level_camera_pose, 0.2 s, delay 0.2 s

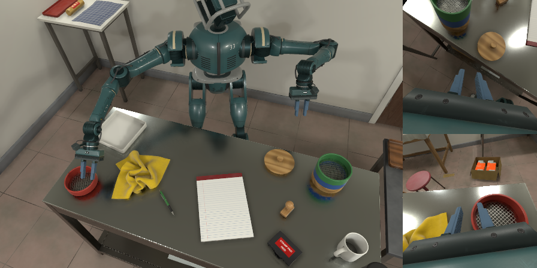R -543 1067 642, -13 64 -75, -99 0 17, 34. L 407 979 895, 0 91 -40, -100 0 0, 26. Base. Camera 1162, -4 78 63, 100 5 0
R364767411487564425401500517034 L602745474500591460400500500026 B500500500

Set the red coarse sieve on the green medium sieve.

R364770411 L601745474500591459400500500026
